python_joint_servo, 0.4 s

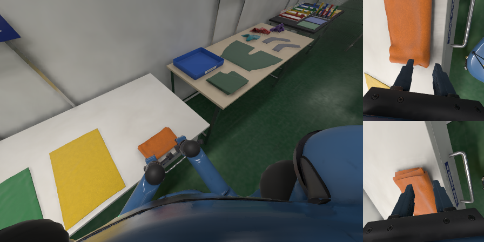R joints -27 -15 128 -6 -79 -80, 424 -68 891, 54 16 -83, -79 -23 -56, 40. L joints -46 -20 133 -28 -96 145, 346 92 891, 51 15 -85, -81 -24 -53, 41. Torso joints 681. Base. Head -12 55. Camera 101 -15 1596, 56 -12 -82, -21 -98 0
right.servo_j([-0.469, -0.256, 2.229, -0.107, -1.386, -1.394])
right.gripper.move(0.040)
left.servo_j([-0.798, -0.349, 2.316, -0.487, -1.667, 2.529])
left.gripper.move(0.041)
torso.move(0.681)
base.move(0.000, 0.000, 0.000)
head.move(-0.211, 0.961)

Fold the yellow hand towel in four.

right.servo_j([-0.482, -0.248, 2.223, -0.117, -1.390, -1.385])
left.servo_j([-0.780, -0.355, 2.319, -0.477, -1.657, 2.518])
base.move(0.001, 0.008, 0.012)
